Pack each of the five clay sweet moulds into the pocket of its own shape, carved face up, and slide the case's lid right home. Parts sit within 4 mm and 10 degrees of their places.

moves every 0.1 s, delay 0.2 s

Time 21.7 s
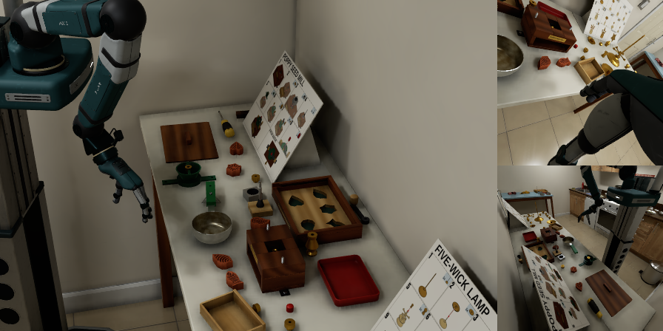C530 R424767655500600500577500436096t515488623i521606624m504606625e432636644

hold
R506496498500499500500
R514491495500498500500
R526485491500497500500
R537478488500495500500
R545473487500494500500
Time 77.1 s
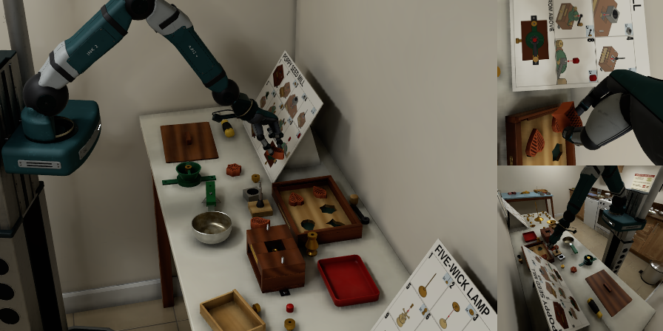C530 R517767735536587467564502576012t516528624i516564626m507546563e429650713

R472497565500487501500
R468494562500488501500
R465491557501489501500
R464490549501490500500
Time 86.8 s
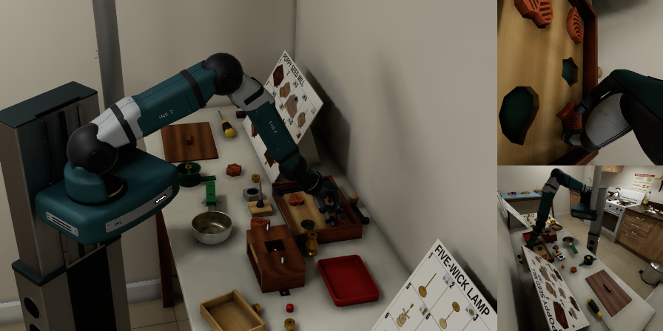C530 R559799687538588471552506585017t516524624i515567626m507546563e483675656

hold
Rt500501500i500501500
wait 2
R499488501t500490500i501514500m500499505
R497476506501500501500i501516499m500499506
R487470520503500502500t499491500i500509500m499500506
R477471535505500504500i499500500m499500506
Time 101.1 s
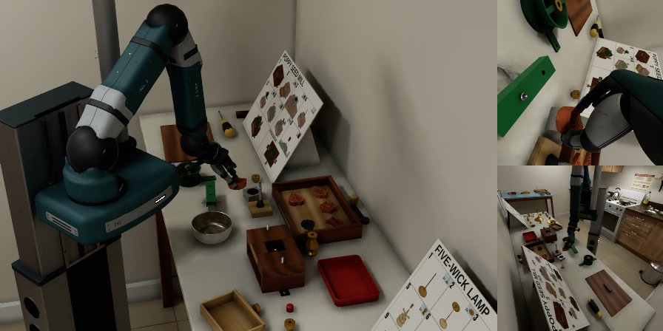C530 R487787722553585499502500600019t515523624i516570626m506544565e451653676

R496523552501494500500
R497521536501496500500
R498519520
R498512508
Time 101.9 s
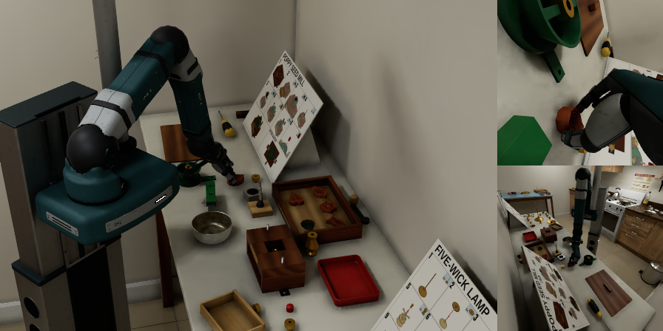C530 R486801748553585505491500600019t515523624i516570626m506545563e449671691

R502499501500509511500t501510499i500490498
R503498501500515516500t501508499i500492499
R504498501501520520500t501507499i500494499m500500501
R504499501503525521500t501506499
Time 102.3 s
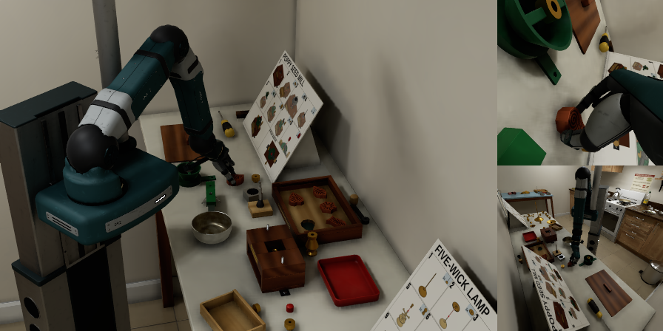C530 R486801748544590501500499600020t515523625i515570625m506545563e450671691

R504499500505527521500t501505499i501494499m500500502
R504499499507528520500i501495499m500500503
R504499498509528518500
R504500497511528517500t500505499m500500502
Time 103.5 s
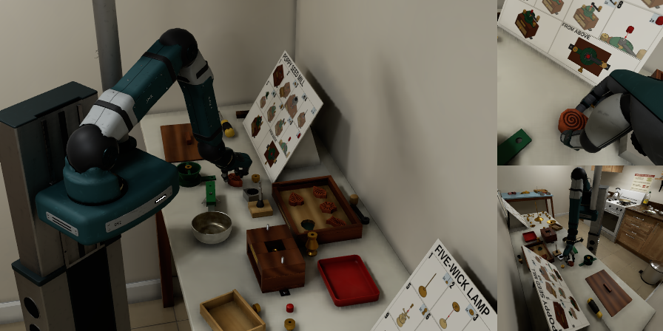C530 R487801748482589541591500542020t516522624i515570625m507543568e455672688

hold
hold
R502486498t500506499i501494499
R507472495500501500500t500512498i502489498
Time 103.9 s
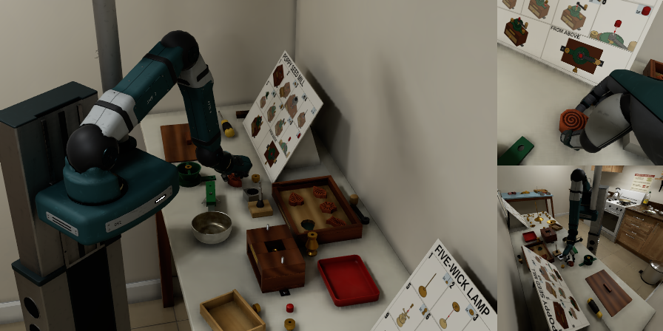C530 R487801748482586548593500536020t516522624i515570625m507543569e456673688

R519463485499504500500t501518496i503482496m500501498
R532459475498506499500t501519496i503481495m500500497
R541460467497507499500t501519495m500500497
R544465462496508499500m500500497
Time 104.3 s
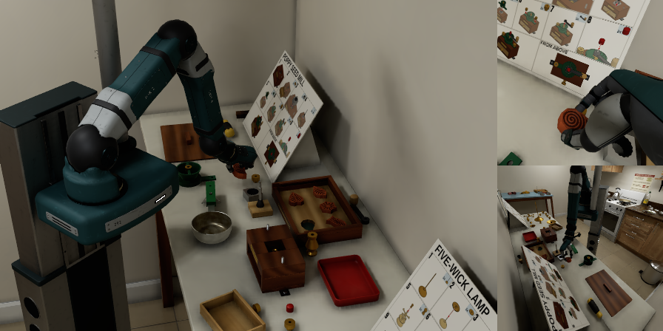C530 R493789743484586548595500532019t515523624i515569625m507544568e456665683

R546474456496509499500
R547483451496510499500m500501498
R546494447496510500500
R544504444496510500500
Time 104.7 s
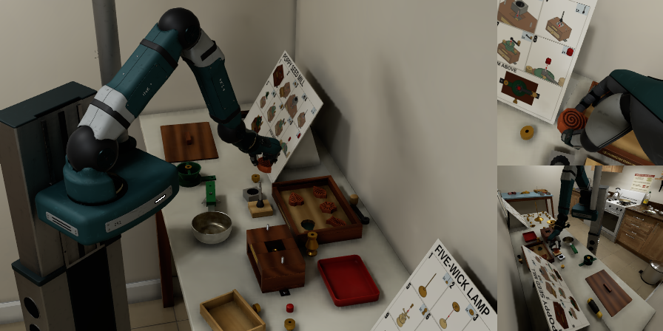C530 R512776726492589545598499519018t515524624i516569626m507544564e459653669

R541513443496510499500
R537520442496510499500
R531526445496509500500
R526530451497508500500
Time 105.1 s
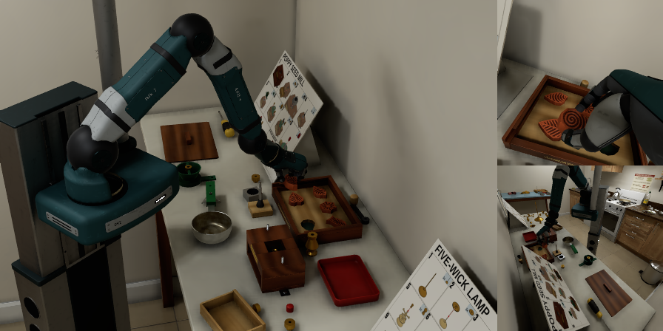C530 R530779704498591540600500505019t515524624i516569626m507545563e467652659

R516529467498505500500
R508525482
R503514493
R501505497
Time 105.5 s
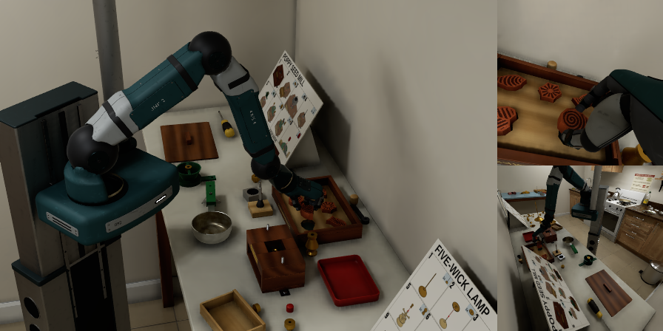C530 R539790687502593537600500495019t515524624i516569626m507545563e477661652

R500500498500500500500
hold
R500501499
R500505499500501501500
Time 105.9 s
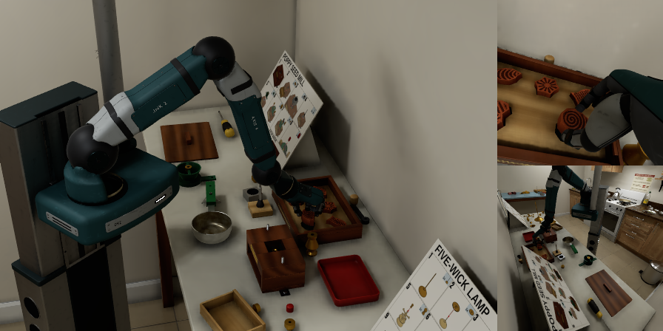C530 R539793686502593537600500495019t515524624i516569626m507545563e479664652

R501509499500501502500
R500510499500501502500t503519495m500500499
R500509499
R500508500
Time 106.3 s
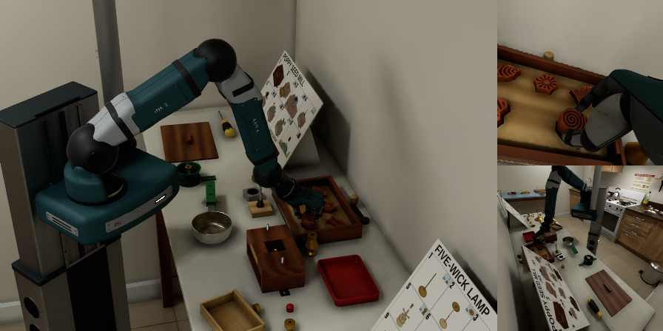C530 R539796686501593537600502494019t515524624i516569626m507545563e480665652

R500507500
hold
hold
hold
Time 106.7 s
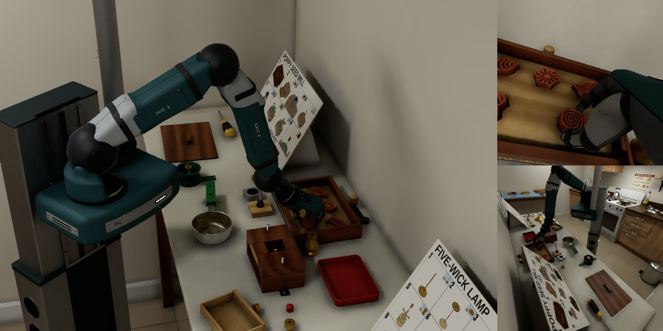C530 R539799686500593537600502493019t516524624i516569626m507545562e481668653

hold
R500500500t500514497i501486496
Rt500505499i500495499
Rt500499500i500501500
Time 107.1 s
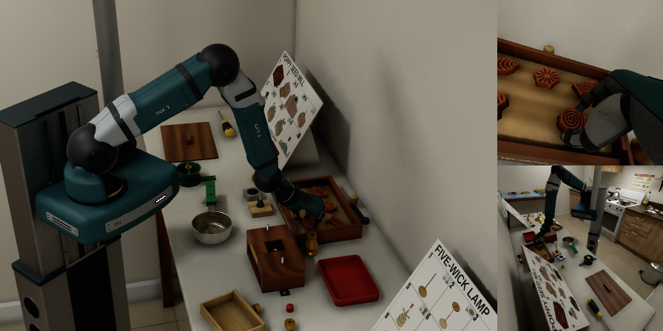C530 R539799686500593537600502493019t516524624i516569625m507545562e481668653

Rt500497500i501503500
Rt500496500i501504500
hold
Ri500502500m500500502
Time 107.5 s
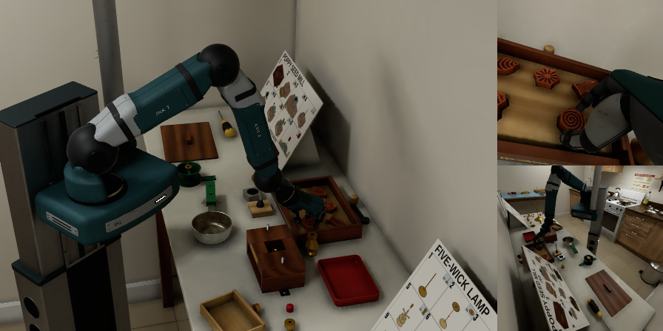C530 R539799686500593537600502493023t516521624i516572626m507545562e481668653

Rm500499506
Rt499500500m500498507
Ri499500500m500499507
Rm500500506
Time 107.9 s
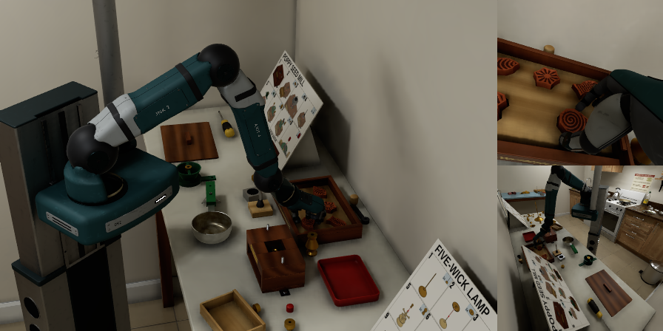C530 R539799686500593537600502493026t516519624i516575626m507544566e481668653

hold
hold
R500496500
R499491500
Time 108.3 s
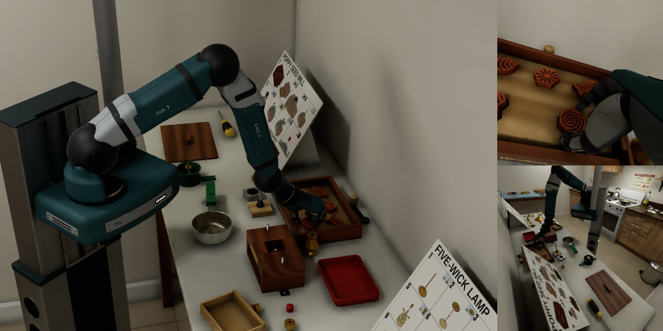C530 R539799686500593537600502493025t515519624i515575626m507543573e481668653

R498488501499499500500m500500501
R496487502499498500500
R493489506498496500500
R488493509496493499500
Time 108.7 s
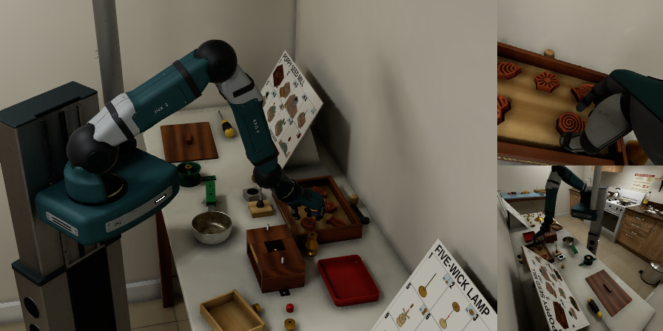C530 R539795686500593536600502494025t515519624i515575626m507543574e480666653

R482497513494489499500
R479499516493487499500
R480500516494488498500
R483501513495490499500
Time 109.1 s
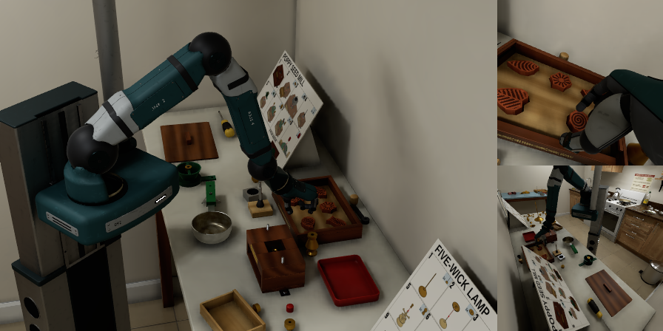C530 R533793690497596530600501507025t515519624i515575626m507543574e477662654

R488504510496492499500
R491506507498494499500
R494508505499497500500
R497509503
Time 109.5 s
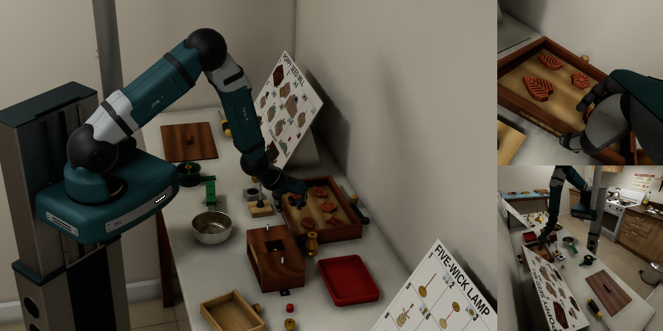C530 R527794695496597522598500521025t515519624i515575626m507543574e474661658

R499510501500499500500
R499510500
R499506500
R500502500
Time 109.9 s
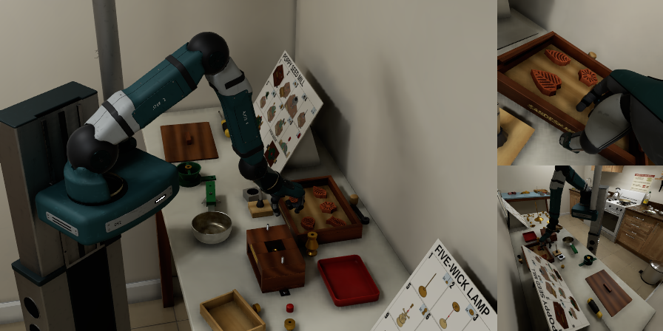C530 R525798695495598521597500523025t515519624i515575626m507543574e475664660

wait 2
Rt500505500i500494500
hold
Rt500505500i500494500
Rt500504500i500494500
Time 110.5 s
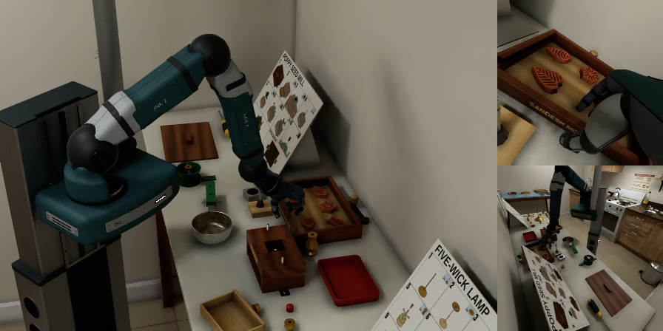C530 R525799696495598521597500523024t515520624i515574626m507543574e476665660

Rt500504500i500494500
Rt500504500i501494500
Rt500505500i501494500
Rt500505500i501494500
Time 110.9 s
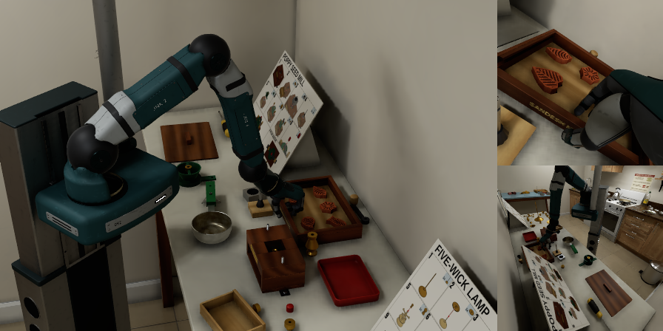C530 R525799696495598521597500523014t515526624i515566626m507543574e476665660

Rt499505500i500494500
Rt499505500i500494500
Rt500505500i500498500
Rt500505500i500499499
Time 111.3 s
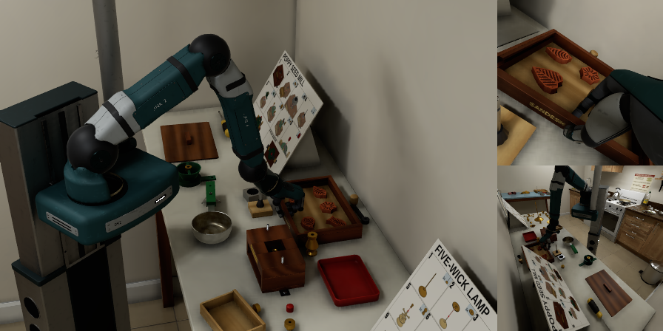C530 R525799696495598521597500523005t515531625i516559626m507543574e476665660

Rt500504499i501492498
Rt501511496i503484495m500500497
Rt502518493i504477491
Rt502520492i504476490m500500497
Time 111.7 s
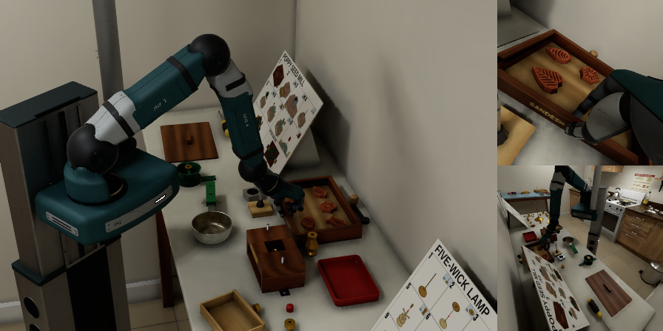C530 R525799696495598521597500523001t515534625i516557626m507543574e476665660

Rt502521492m500500497
R501500503m500500497
R503500506501501501500m500500497
R504500508m500500497
R506500509502501500500
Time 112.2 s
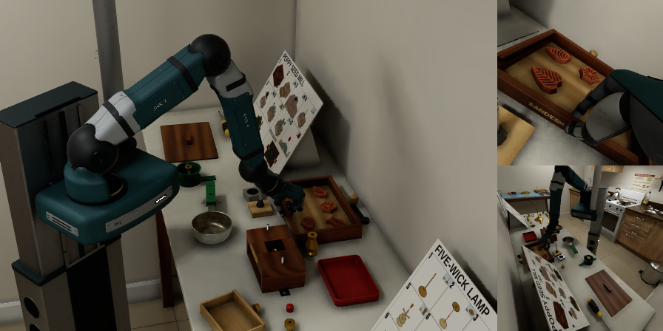C530 R526799696495598521597500523000t515535624i517555626m507543569e476665660

R506499510m500500497
R506499509502501500500
Rt503523492i503480491m500500497
R503499504
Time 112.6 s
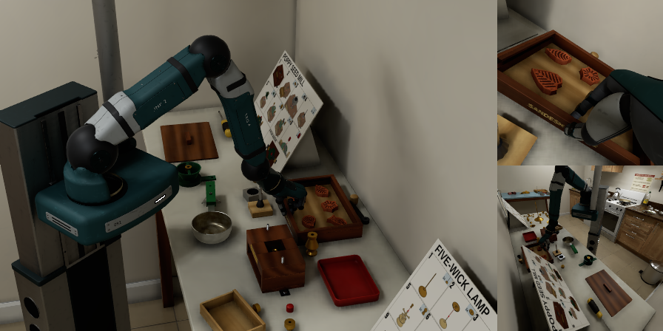C530 R527799698495597523598500521001t515533625i518554626m507543566e476666661

hold
Rm500501499
R502500501
R504500501
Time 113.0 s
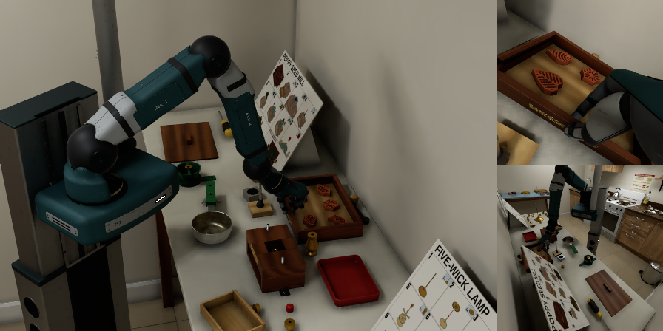C530 R528799700494597524598501520001t515533625i516554626m507544563e476667662

R507499502
hold
hold
hold
Rt502518494i503485494
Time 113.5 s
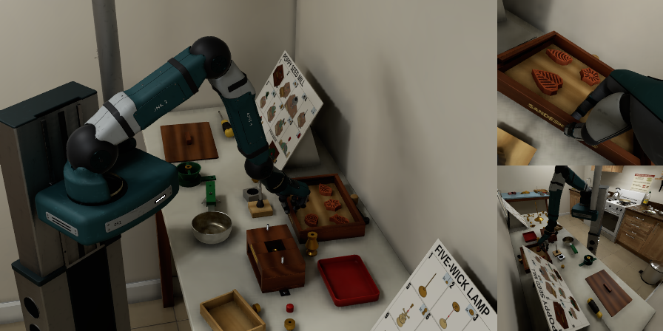C530 R530799700495597524598500520002t515533625i516553626m507545563e477667661

Rt501506498i501495498
Rt500499500i500501500
Rt500497500i499503500
Rt500496500i499505500
Rt500486499i499519500m500501503
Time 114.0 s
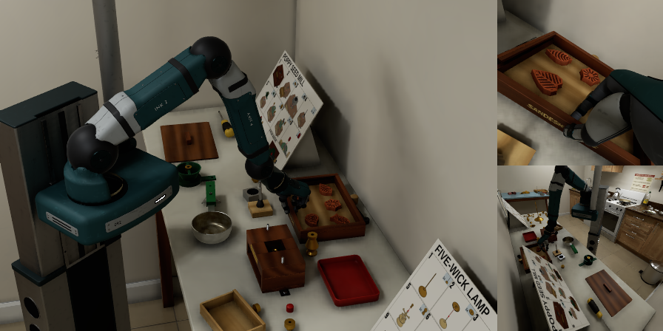C530 R530799700495597524598500520005t515530625i516555626m507545563e477667661

Ri499516500m500499504
R500500500t500495499m500499508
Rt500502500m499500506
Rm499500506
